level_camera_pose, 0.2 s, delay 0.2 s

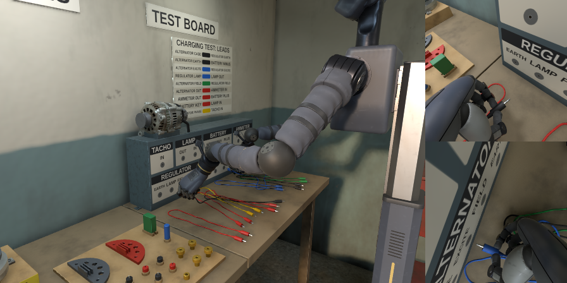R 93 456 1364, -70 66 -28, 44 71 55, 0, tips 17 35 106, 20 56 108, 7 45 63, -10 43 56, -22 42 50. L -87 432 1010, 1 89 45, 88 -22 42, 1, tips 20 -35 105, 18 -57 107, 7 -46 63, -10 -43 56, -22 -42 51. Base. Camera 496, 0 21 98, 100 0 0
R523614591430566472544571555000t500500500i500500500m500500500r500500500l500500500 L478608503501589545588478542001t500500500i500500500m500500500r500500500l500500500 B500500500

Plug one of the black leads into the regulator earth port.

Rt502513493i501488492 L461613503484588545564475573000t502480489i504519487m500500499
